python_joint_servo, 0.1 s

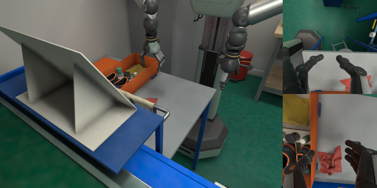R joints 99 35 -114 108 -70 1 60, 487 -169 176, 0 0 -100, -21 98 0, 82, tips 0 -51 145, 23 49 146, 0 49 147, -23 49 146. L joints 104 44 -123 119 -64 -3 -21, 442 225 165, 1 0 -100, 100 -3 1, 33, tips 0 26 145, 23 -102 129, 0 -25 147, -23 -103 129. Torso joints 887. Base. Camera 1274 372 711, -62 -49 -61, -59 80 -5
right.servo_j([1.726, 0.603, -1.994, 1.893, -1.213, 0.015, 1.055])
right.gripper.move(0.082)
right.move_thumb(0.000, -0.051, 0.145)
right.move_index(0.023, 0.049, 0.146)
right.move_middle(0.000, 0.049, 0.147)
right.move_ring(-0.023, 0.049, 0.146)
left.servo_j([1.812, 0.771, -2.154, 2.077, -1.121, -0.049, -0.360])
left.gripper.move(0.033)
left.move_thumb(0.000, 0.026, 0.145)
left.move_index(0.023, -0.102, 0.129)
left.move_middle(0.000, -0.025, 0.147)
left.move_ring(-0.023, -0.103, 0.129)
torso.move(0.887)
base.move(0.000, 0.000, 0.000)

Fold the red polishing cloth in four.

right.servo_j([1.689, 0.518, -1.991, 1.786, -1.187, 0.022, 1.017])
right.gripper.move(0.087)
right.move_thumb(0.000, -0.053, 0.145)
right.move_index(0.023, 0.051, 0.146)
right.move_middle(0.000, 0.051, 0.147)
right.move_ring(-0.023, 0.051, 0.146)
left.servo_j([1.814, 0.772, -2.153, 2.079, -1.122, -0.048, -0.359])
left.move_index(0.023, -0.101, 0.129)
